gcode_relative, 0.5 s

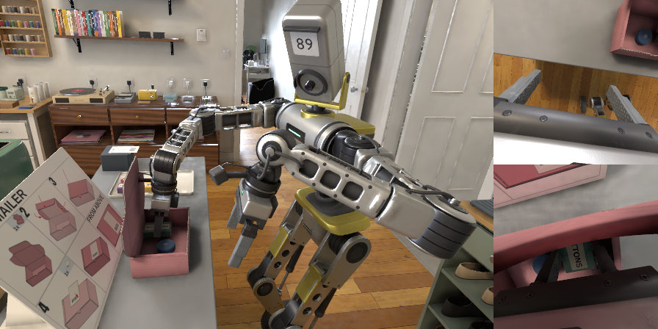R 533 7 37, 17 -3 -98, -20 -98 0, 48. L 406 318 188, 33 -9 -94, -26 -96 0, 110. Base. Camera 569 800 574, -33 -86 -40, -94 34 4

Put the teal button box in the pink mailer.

T1 G91 G1 X0.1 Y-0.4 Z-11.1 A0.0 B0.2 C0.0 S63.3
